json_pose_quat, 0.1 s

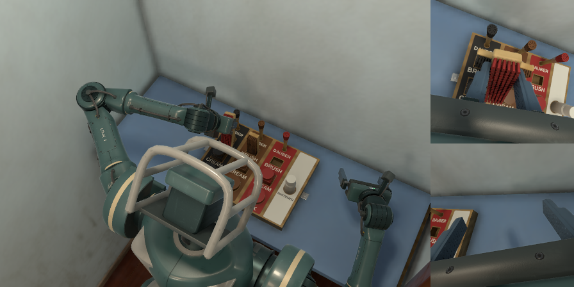R 502 -249 127, 74 40 -55, 35 -92 -19, 110. L 441 173 196, 60 -6 -79, 6 -99 13, 33. Base. Camera -233 -288 1369, 42 33 -84, 52 -85 -7
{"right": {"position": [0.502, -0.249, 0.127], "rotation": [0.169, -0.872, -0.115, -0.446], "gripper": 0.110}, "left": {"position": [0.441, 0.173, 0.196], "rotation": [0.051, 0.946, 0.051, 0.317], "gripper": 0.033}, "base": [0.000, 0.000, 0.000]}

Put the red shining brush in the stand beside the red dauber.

{"left": {"position": [0.451, 0.126, 0.218], "rotation": [0.036, 0.921, 0.036, 0.387], "gripper": 0.022}}
